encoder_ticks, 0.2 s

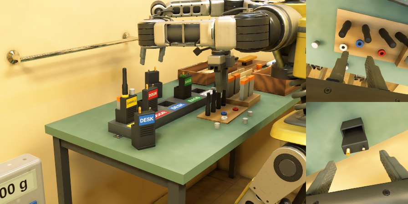R joints 96 0 -100 44 -89 80 55, 615 -31 958, 21 -4 -98, 20 98 0, 82. L joints 85 12 -92 117 -90 87 -69, 268 -19 907, -10 -1 -99, 11 -99 -1, 33. Torso joints 393. Base. Camera -425 1123 1276, 63 -71 -31, -75 -67 0
3135,2049,910,2544,1036,2959,2678,82,3017,2188,999,3379,1024,3042,1265,33,393,0,0,2048

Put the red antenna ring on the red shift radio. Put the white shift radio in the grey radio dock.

3135,2049,909,2545,1035,2958,2679,82,2993,2073,954,3319,950,3021,1335,33,393,0,0,2048
